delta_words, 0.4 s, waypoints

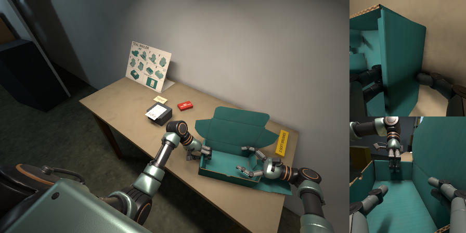R 311 616 337, -87 15 47, 45 -15 88, 77, tips 0 -46 146, 12 45 147, -12 51 146. L 144 667 367, 58 80 -15, -78 59 21, 27, tips 0 22 127, 12 -22 129, -12 -21 129. Base. Camera 693, 0 71 70, 100 0 0

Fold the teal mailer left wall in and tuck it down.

R right 1 down 2 away 2 close 1t500500500i500500500m500497501 L right 1 down 2 away 2 tipaway 0 close 16t500494499i500506499m500509498 B500500500
